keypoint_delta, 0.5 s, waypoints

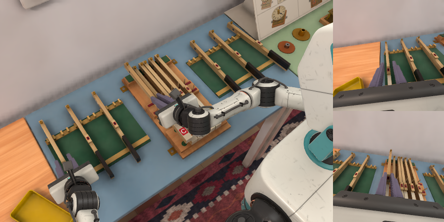R -32 887 598, -48 55 68, 82 0 57, 13. L -327 927 383, -47 57 67, 82 0 58, 30. Base. Camera 1870, 0 85 53, 100 0 0

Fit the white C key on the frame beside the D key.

R500513500511501507490501492 L496510502 B500500500
